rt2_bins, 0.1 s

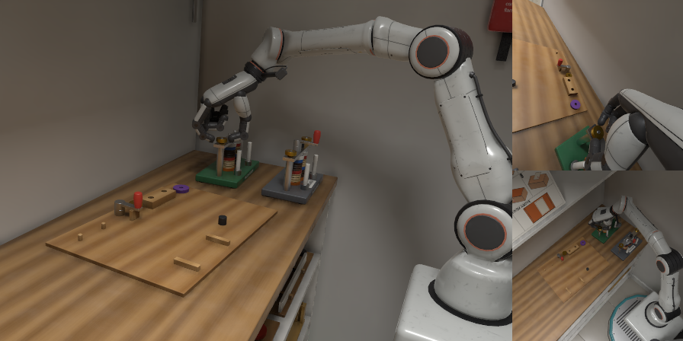R 718 -55 974, 1 -3 -100, 78 63 -1, 17, tips 24 39 154, 24 94 156, 8 61 105, -14 57 93, -30 55 84. Base. Camera 168 930 1276, 39 -87 -31, -90 -43 9

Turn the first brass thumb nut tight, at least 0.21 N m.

0 128 128 128 128 128 160 229 128 131 128 128 126 128 128 128 128 128 128 128 128 128 128 128 128 128
